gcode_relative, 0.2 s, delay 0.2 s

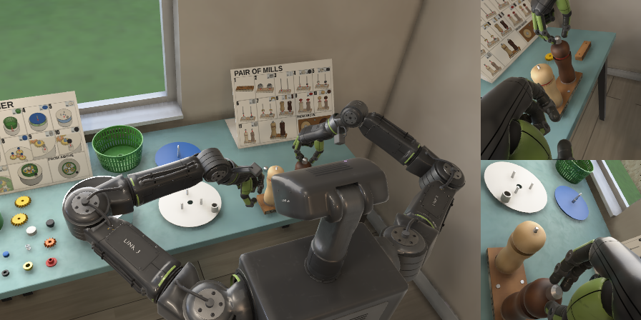R 512 -255 187, -1 0 -100, 65 76 -1, 19, tips 15 30 124, 24 64 125, 6 63 125, -10 41 64, -22 39 58. L 370 -26 218, -28 -28 -92, -72 70 0, 13, tips 18 -27 107, 17 -67 108, 6 -44 74, -10 -40 66, -22 -39 59. Base. Camera -336 341 1079, 68 -29 -67, -34 -94 6

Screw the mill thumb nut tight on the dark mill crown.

T1 G91 G1 X0.1 Y0.1 Z-0.6 A0.1 B0.1 C22.6 S10.6
T1 M100 (thumb) 0.0 2.1 0.0
T1 M100 (index) 0.0 -2.0 0.0
T1 M100 (middle) 0.0 -2.0 0.0
T1 M100 (ring) 0.0 -1.2 0.8
T1 M100 (little) 0.8 0.0 1.1
T2 G91 G1 X0.0 Y0.0 Z0.0 A0.0 B0.0 C0.0 S12.8
